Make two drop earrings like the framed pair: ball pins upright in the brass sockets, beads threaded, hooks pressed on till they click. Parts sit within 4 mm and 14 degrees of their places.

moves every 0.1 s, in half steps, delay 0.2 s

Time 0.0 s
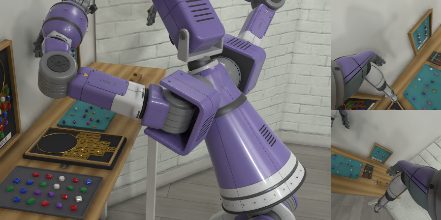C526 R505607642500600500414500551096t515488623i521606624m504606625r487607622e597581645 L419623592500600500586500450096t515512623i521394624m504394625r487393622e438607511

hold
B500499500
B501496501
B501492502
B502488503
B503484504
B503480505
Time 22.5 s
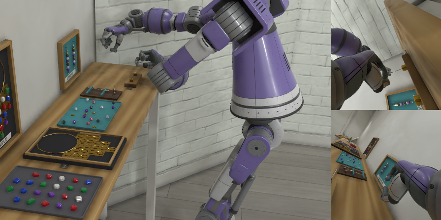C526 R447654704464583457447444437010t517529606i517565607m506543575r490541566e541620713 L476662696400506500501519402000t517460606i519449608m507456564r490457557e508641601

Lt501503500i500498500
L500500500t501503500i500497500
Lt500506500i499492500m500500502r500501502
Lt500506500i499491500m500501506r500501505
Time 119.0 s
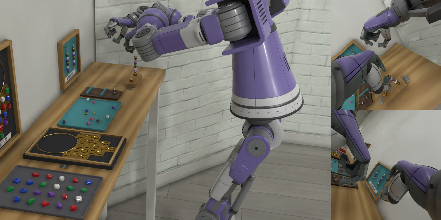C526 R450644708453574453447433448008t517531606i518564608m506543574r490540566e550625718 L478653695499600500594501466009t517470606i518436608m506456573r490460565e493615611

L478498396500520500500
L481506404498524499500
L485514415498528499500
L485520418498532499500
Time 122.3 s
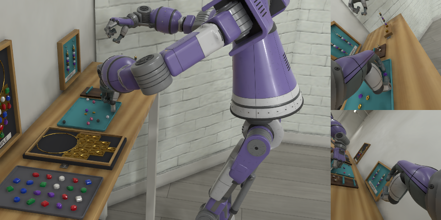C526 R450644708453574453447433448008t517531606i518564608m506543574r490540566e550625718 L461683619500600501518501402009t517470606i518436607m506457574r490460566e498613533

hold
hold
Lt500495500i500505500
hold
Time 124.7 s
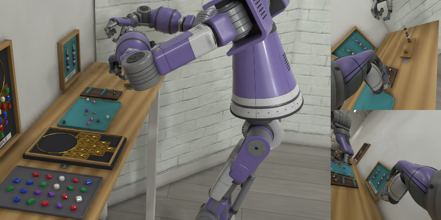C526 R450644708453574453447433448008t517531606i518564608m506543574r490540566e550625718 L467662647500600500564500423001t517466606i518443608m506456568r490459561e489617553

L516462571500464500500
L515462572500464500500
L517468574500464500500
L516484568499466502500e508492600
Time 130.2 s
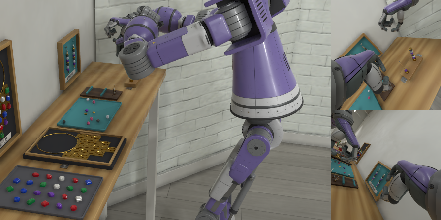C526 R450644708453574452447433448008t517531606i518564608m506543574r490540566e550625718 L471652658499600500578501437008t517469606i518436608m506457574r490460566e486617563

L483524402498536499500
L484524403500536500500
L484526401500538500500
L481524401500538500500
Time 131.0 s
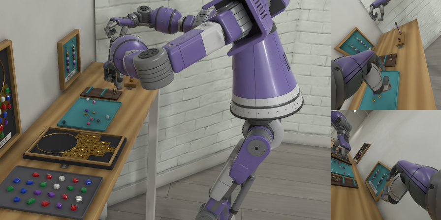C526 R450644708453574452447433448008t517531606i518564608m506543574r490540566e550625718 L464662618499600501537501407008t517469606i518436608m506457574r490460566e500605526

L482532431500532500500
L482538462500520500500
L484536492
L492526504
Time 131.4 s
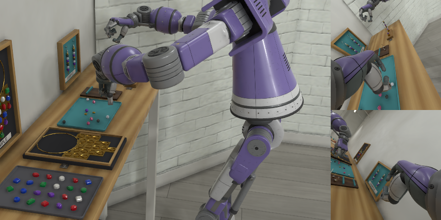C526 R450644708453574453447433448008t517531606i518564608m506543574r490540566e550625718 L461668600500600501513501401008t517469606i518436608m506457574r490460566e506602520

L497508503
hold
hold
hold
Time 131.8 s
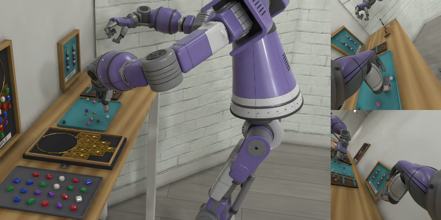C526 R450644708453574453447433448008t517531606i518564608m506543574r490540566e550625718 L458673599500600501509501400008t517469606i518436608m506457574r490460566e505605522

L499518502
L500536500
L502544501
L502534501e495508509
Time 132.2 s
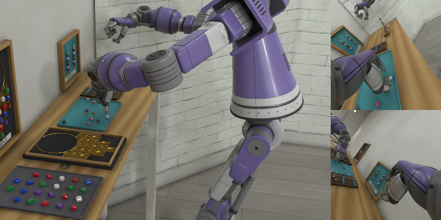C526 R450644708453574453447433448008t517531606i518564608m506543574r490540566e550625718 L458676599500600500509500400008t517469606i518436608m506457574r490460566e505605522

L500526500
L500516500
L500510500
hold
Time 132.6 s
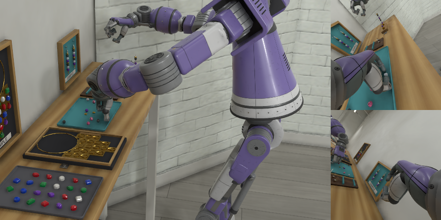C526 R450643708453574453447433448008t517531606i518564608m506543574r490540566e550625718 L458682599500600500509500400008t517469606i518436608m506457574r490460566e504607524

hold
hold
hold
hold
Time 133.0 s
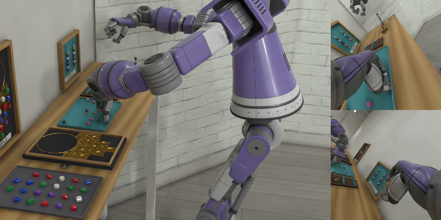C526 R450644708453574453447433448008t517531606i518564608m506543574r490540566e550625718 L458683599500600501509501400008t517469606i518437607m506457574r490460566e504608524

hold
Lt500499500
Lt500495501i500504501
hold
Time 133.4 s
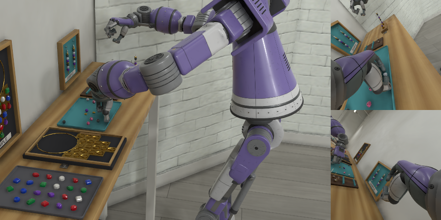C526 R450644708453574453447433448008t517531606i518564608m506543574r490540566e550625718 L458683599500600501509501400008t517469606i518437607m506457574r490460566e504608524

Lt500496500i500504500
Li500505500
hold
Lt500502499i500501499
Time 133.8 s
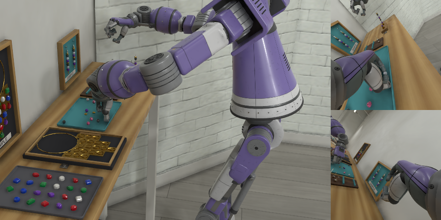C526 R450644708453574453447433448008t517531606i518564608m506543574r490540566e550625718 L458683599500600501510501400002t517465607i518440608m506457574r490460566e504608524

Lt500501499i500501499m500500498r500500498
Lt501499499i501502499m500500497r500500497
L502490501t501498499i500502500m500500497
L503474503m500500497r500500497
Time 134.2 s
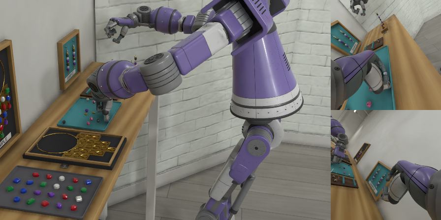C526 R450644708453574453447433448008t517531606i518564608m506543574r490540566e550625718 L458683599500600501510501400002t517466606i518441607m506457573r490460565e504608524

L503462518500494500500m500500497r500499498
L506460539500484500500t500498500
L513464563500474500500m500499498r500499499
L516466578500468500500
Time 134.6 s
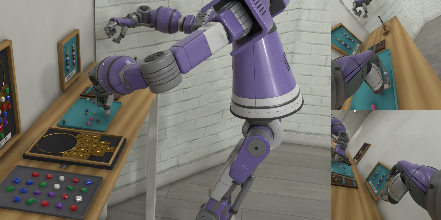C526 R450644708453574453447433448008t517531606i518564608m506543574r490540566e550625718 L459676603500600500515500401001t518466606i518442608m506457569r490459561e503606523

L518464588501464498500t500498499i500502499
L520462589501464498500
L518464588500464500500
L516464587502462501500
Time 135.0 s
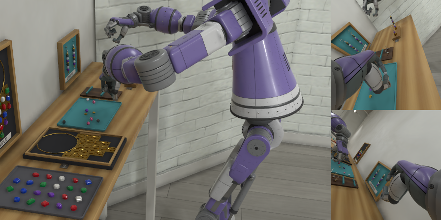C526 R450644708453574453447433448008t517531606i518564608m506543574r490540566e550625718 L463669621500600500538500407002t518465606i518442607m506456568r490459561e499608530

L518464588502462501500
L520464589500462500500e464526584
L516466587500464500500e463520594
L518464591500464500500
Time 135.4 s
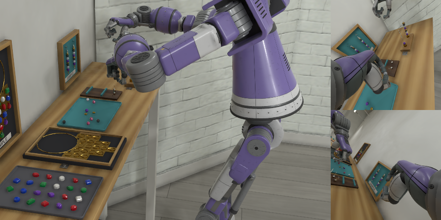C526 R450644708453574453447433448008t517531606i518564608m506543574r490540566e550625718 L467661639500600500561500421001t518465606i518442607m506456568r490459561e492614544

L518466588500464500500
L518464588500464500500
L518466588500464500500
L520468589500464500500
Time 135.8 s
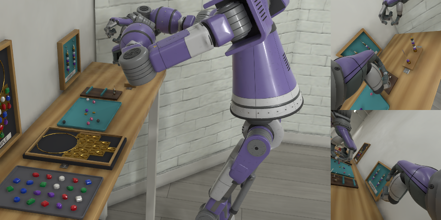C526 R450644708453574453447433448008t517531606i518564608m506543574r490540566e550625718 L471654658500600501580500440001t518465606i518442607m506456568r490459561e486618567

L517480579499466502500e503492612
L515494570499468502500
L510510547500478500500
L506524524500490500500
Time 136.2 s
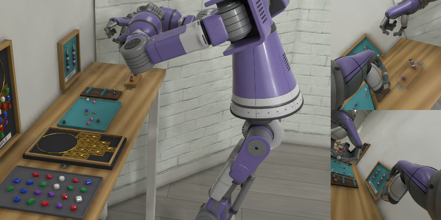C526 R450644708453574453447433448008t517531606i518564608m506543574r490540566e550625718 L474649673500600500591500459001t518465606i518442607m506456568r490459561e486618586

L502522507
hold
L500502500
hold
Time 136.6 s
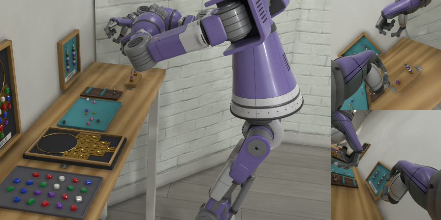C526 R450644708453574453447433448008t517531606i518564608m506543574r490540566e550625718 L475653678500600500594500466001t518465606i518442607m506456568r490459561e488619595

hold
L497504497
L497506497
L497510497
L498514499
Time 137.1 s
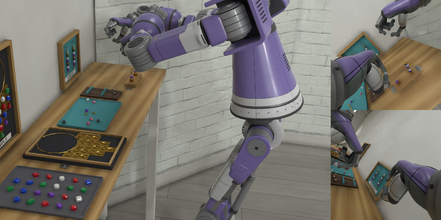C526 R450644708453574453447433448008t517531606i518564608m506543574r490540566e550625718 L475653678500600500594500466001t518465606i518442607m506456568r490459561e488619595

L500520500
L500526500
L500538500
L500550500
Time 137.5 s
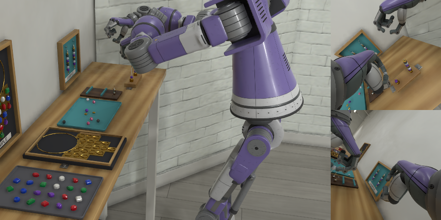C526 R450644708453574453447433448008t517531606i518564608m506543574r490540566e550625718 L474658677500600500594500466001t518465606i518442607m506456568r490459561e489621594

L500554500e509518495
L500546500e507514495
L500530500e505510497
hold
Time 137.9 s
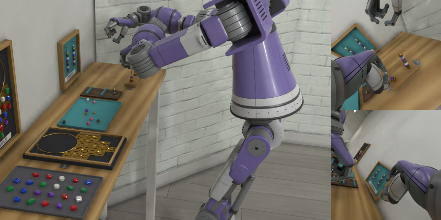C526 R450644708453574453447433448008t517531606i518564608m506543574r490540566e550625718 L474667678500600500594500466001t518465606i518442607m506456568r490459561e491624593

hold
hold
Lt500499500
Li500501500
Lt500501500i500499500
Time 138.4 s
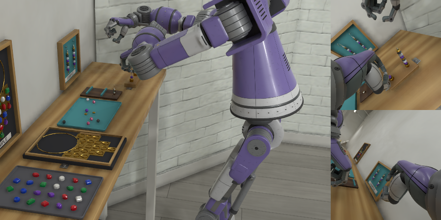C526 R450644708453574453447433448008t517531606i518564608m506543574r490540566e550625718 L474669678500600500594500466001t518465606i518442607m506456568r490459561e492625593

Lt500501500i500498500
Lt500503501i500498500
Lt500503500i499497500
Li499496500m500500502r500500501
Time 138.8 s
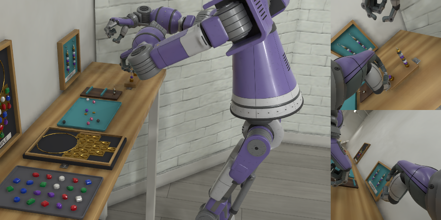C526 R450644708453574453447433448008t517531606i518564608m506543574r490540566e550625718 L475669678500600500594500466003t518466606i518441608m506456568r490459561e491625593

Lm500501504r500501503
L500496500t500501500m500501505r500501504
L500474500r500501504
L500448500m500500502
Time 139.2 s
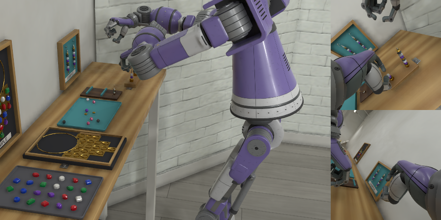C526 R450644708453574453447433448008t517531606i518564608m506543574r490540566e550625718 L474669678500600500594500466008t518469606i518437608m506457571r490459563e491625593

L500426500
L500418497m500500501
L494432479500510500500e478466479
L489460457500520500500e478476445
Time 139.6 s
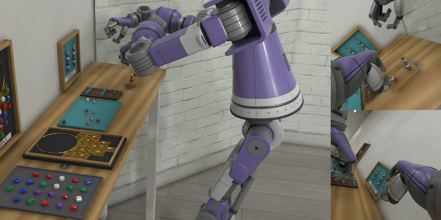C526 R450644708453574453447433448008t517531606i518564608m506543574r490540566e550625718 L475660677500600500594500466008t518469606i518436608m506457573r490460566e490622594

L481486432500524500500e484488413
L479506415500524500500e492498394
L479518407500524500500e499500382
L478522401500524497500e510496376
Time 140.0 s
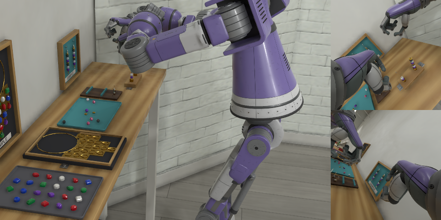C526 R450644708453574452447433448008t517531606i518564608m506543574r490540566e550625718 L472650669499600500589501455008t518469606i518436608m506457574r490460566e486617584

L477522400500524497500e518488375
L475524396500524500500
L476526397500524500500
L476522397500524500500
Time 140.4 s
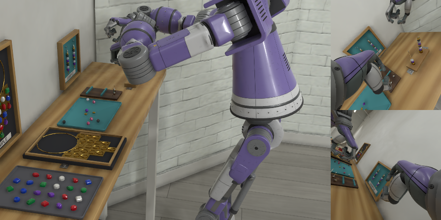C526 R450643708453574453447433448008t517531606i518564608m506543574r490540566e550625718 L467654649500600501580501440008t518470606i518436608m506457574r490460566e487616558

L476524397500524500500
L476524397500524500500
L476524397498524499500
L476522397498524499500
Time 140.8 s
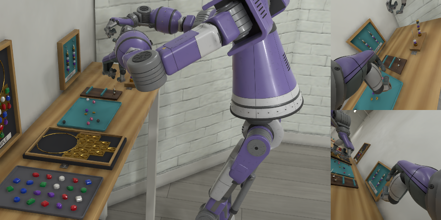C526 R450644708453574452447433448008t517531606i518564608m506543574r490540566e550625718 L462660624499600501566501425008t518470606i518436608m506457574r490460566e498609530

L476524397500524500500
L475524401500524500500
L475528411500522500500
L477530434500520500500
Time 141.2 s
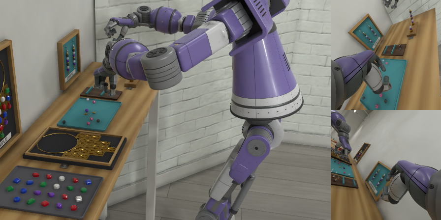C526 R450644708453574452447433448008t517531606i518564608m506543574r490540566e550625718 L457665603499600501553501415008t518470606i518436608m506457574r490460566e507601518

L478536464
L481536489
L487524503
hold
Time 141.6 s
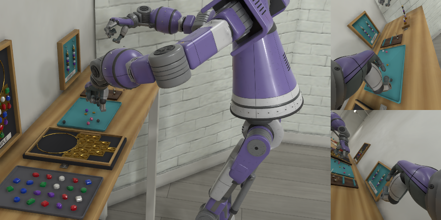C526 R450644708453574453447433448008t517531606i518564608m506543574r490540566e550625718 L453670591500600501543501410008t518470606i518436608m506457574r490460566e509600516

hold
L501500498500502500500
L500500500
hold
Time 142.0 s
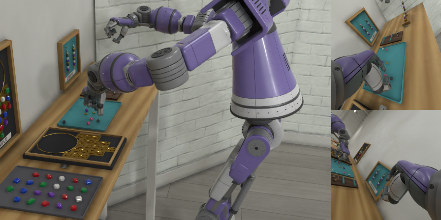C526 R450644708453574453447433448008t517531606i518564608m506543574r490540566e550625718 L451673591500600501543501410008t518470606i518436608m506457574r490460566e508602518

hold
hold
L500518500
L500536500e492508509
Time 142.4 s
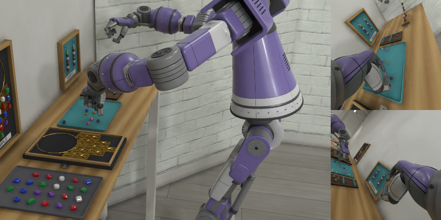C526 R450644708453574453447433448008t517531606i518564608m506543574r490540566e550625718 L451673591500600501542501409008t518470606i518436608m506457574r490460566e508602518

L500544500
L497534500
L500526500
L500516500
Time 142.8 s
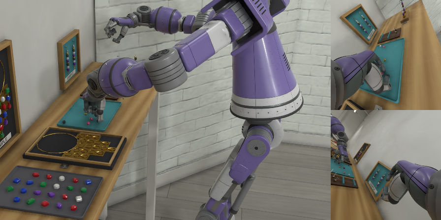C526 R450644708453574453447433448008t517531606i518564608m506543574r490540566e550625718 L451680591500600501542501409008t518470606i518436608m506457574r490460566e507604519

L500508500
hold
hold
hold
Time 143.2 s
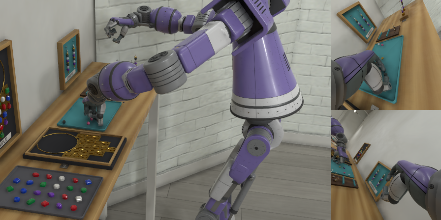C526 R450644708453574453447433448008t517531606i518564608m506543574r490540566e550625718 L451683591500600501542501409008t518470606i518437607m506457574r490460566e507605520

Li500500501
hold
hold
Lt500499500i500501501
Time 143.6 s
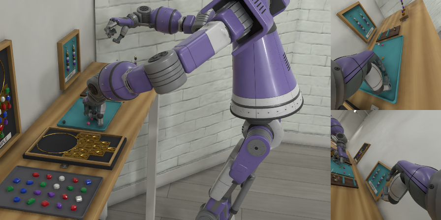C526 R450644708453574453447433448008t517531606i518564608m506543574r490540566e550625718 L451683591500600501542501409008t518470606i518437607m506457574r490460566e507605520

Lt500495500i500505500
hold
Li501505500
Li501504500
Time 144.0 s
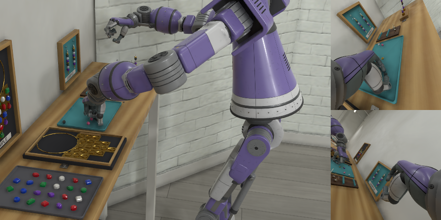C526 R450644708453574452447433448008t517531606i518564608m506543574r490540566e550625718 L451683591500600501542501409004t518467606i518439607m506457574r490460566e507605520

Lt500503500i500500501
Lt500501499i500501499m500499499r500500499
L502492501m500500497r500500497
L502476501t500498499i500502499
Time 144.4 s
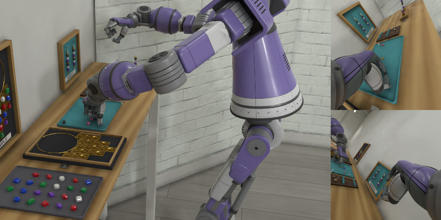C526 R450644708453574453447433448008t517531606i518564608m506543574r490540566e550625718 L451683591500600501542501409003t518467606i519442607m506457574r490460566e507605520

L503462518500494500500m500500497r500500497
L511462540500488500500m500500497r500499498
L519464568500484500500
L525464586500478500500i500502500r500499499
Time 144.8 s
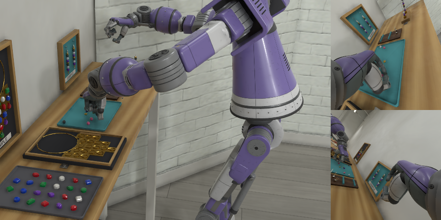C526 R450644708453574453447433448008t517531606i518564608m506543574r490540566e550625718 L451678594500600501545501411002t517466606i519442607m507457570r490460562e507604519

L526466594500476500500
L527464598500474500500t500498500
L526464597500474500500
L526464597500474500500i500502499m500499500
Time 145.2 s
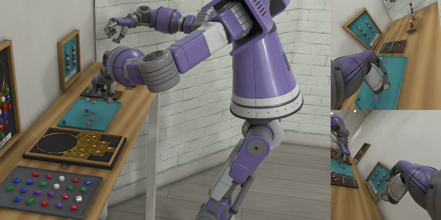C526 R450644708453574453447433448008t517531606i518564608m506543574r490540566e550625718 L457669614500600500560500420001t517466606i518443608m507457569r490459561e501608527

L524466596500476500500e459530578
L526466597500476500500e458526588
L527464598500474500500e461524600
L529464600500474500500e466522610
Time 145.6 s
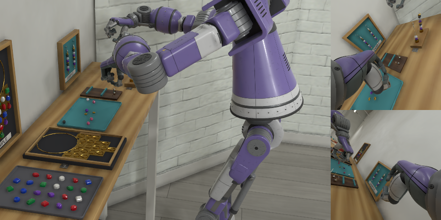C526 R450644708453574453447433448008t517531606i518564608m506543574r490540566e550625718 L462663632500600500572500430002t517466606i518443608m507456568r490459561e495614538

L527466596500476500500e471516613
L527466596500476500500e477510619
L527464598500476500500e484504625
L526466597500476500500e496496624
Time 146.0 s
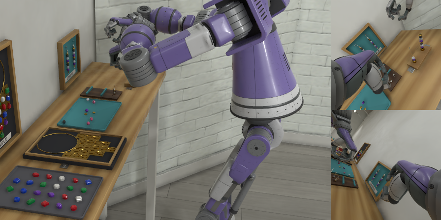C526 R450644708453574453447433448008t517531606i518564608m506543574r490540566e550626718 L469654655500600500585500447002t517466606i518443608m507456568r490459561e486618567

L525478591500476500500e505496616
L523492579502476501500e512498601
L516510552500484500500
L507522526500492500500
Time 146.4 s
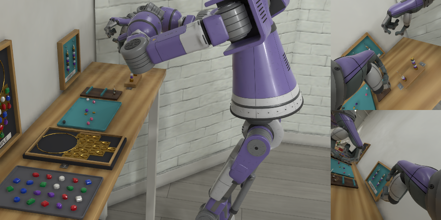C526 R450644708453574453447433448008t517531606i518564608m506543574r490540566e550625718 L473649673500600500592500461002t517466606i518443608m507456568r490459561e486618586

L501522506
hold
hold
hold
